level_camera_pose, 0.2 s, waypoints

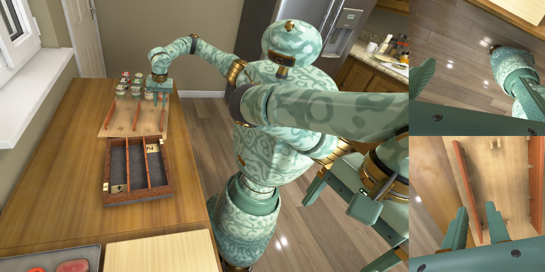R -138 544 871, 0 100 -1, -100 0 -9, 25. L 254 311 176, 0 100 0, -40 0 91, 110. Base. Camera 649, 8 63 77, 99 -13 0
R465636468500600499400500491025 L564578294500600500460500591110 B500500500

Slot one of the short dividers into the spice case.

R466637469500600500400500492025 L563578294
